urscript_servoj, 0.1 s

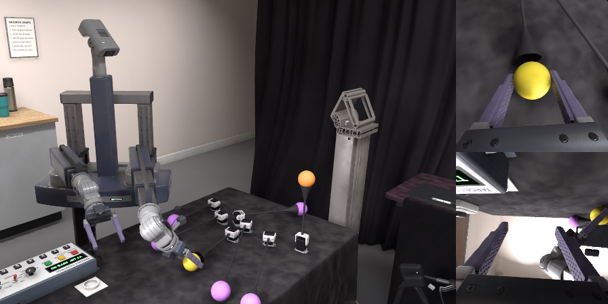R joints -30 10 21 1 -28 -1, 607 150 105, 76 45 -47, -50 86 1, 80. L joints 12 142 150 -36 -109 -56, 623 427 34, -44 48 -76, 64 76 11, 58. Torso joints 447. Camera 1839 473 793, -96 6 -29, 5 100 1
servoj([-0.5181, 0.010, 0.021, 0.0229, -0.4833, -0.0191]) # right
rq_move(0) # right
servoj([0.2087, 0.142, 0.150, -0.6316, -1.9084, -0.9803]) # left
rq_move(70) # left
set_torso([0.447])

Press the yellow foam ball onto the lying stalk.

servoj([0.2170, 0.140, 0.148, -0.6273, -1.8984, -0.9835]) # left
rq_move(102) # left
